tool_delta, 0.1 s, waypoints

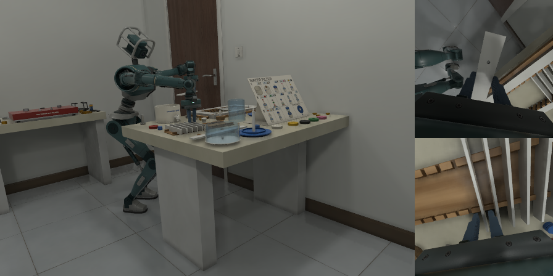R -104 272 1680, 0 100 0, -85 0 -53, 21. L -134 143 2387, 1 100 0, 95 0 -31, 35. Base. Camera 1055, -1 22 97, 100 6 0

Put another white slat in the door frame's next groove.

R500500506500500500500 L500500500500500500465 B500500500
